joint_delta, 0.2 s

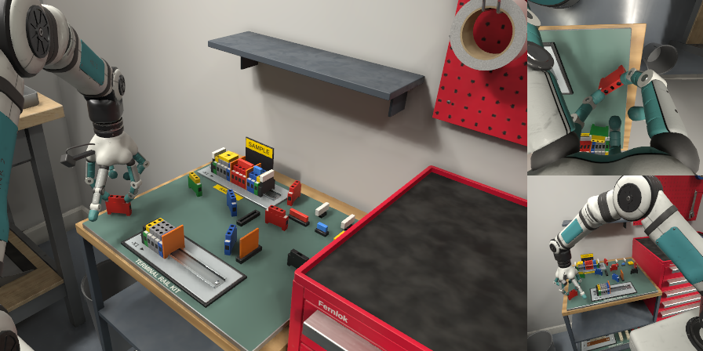R joints -39 39 84 0 57 8, 540 384 66, 0 0 -100, 86 50 0, 103, tips 0 -125 123, 25 -8 148, 16 22 108, -16 22 108, -24 -8 148. Torso joints 594. Base. Camera 4 -411 650, 70 51 -50, 61 -80 3

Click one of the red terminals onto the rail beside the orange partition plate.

R514458532500510437501t500499499i490500496m500500500r500500500l510500496
